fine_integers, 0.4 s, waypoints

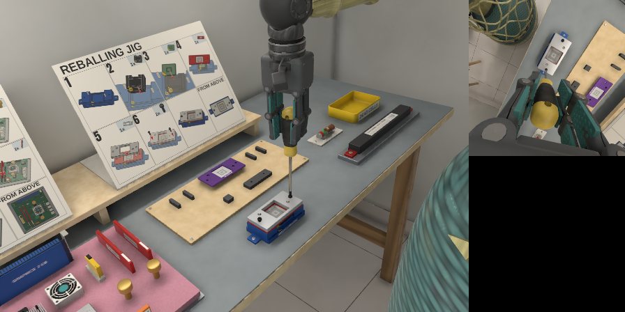R 520 -83 207, 1 0 -100, 94 33 1, 31. Camera 32 380 570, 70 -48 -53, -60 -79 -9
52048,-8296,20676,18093,25623,60,3101

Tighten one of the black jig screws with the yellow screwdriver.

52203,-8277,20660,27192,15926,103,2280
